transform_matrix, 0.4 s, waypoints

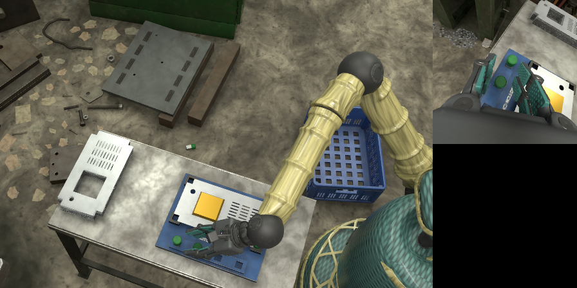R 546 375 702, 62 37 -69, 52 -85 0, 43. Base. Camera 311 658 1927, 26 -40 -88, -81 -59 2
matrix: 0.586 0.520 0.621 0.546 0.360 -0.854 0.375 0.375 0.726 0.004 -0.688 0.702; gripper: 0.043
base: 0.000 0.000 0.000

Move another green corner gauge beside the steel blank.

matrix: 0.584 0.521 0.623 0.547 0.358 -0.854 0.377 0.376 0.728 0.003 -0.686 0.682
